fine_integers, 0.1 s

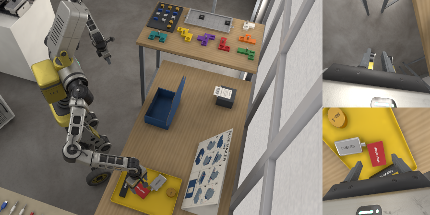R 131 -671 83, 6 -16 -99, -93 -37 0, 84. L 322 133 202, 18 0 -98, 1 -100 0, 30. Base. Camera -71 -1172 1579, 30 48 -82, 87 -50 3
13145,-67139,8262,25161,-17013,2130,8446,32198,13328,20237,31257,136,2759,3003,0,0,0

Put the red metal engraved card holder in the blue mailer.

13006,-67165,5062,25166,-17016,2138,8446,32195,13320,20234,31259,135,2758,3003,17,11,0
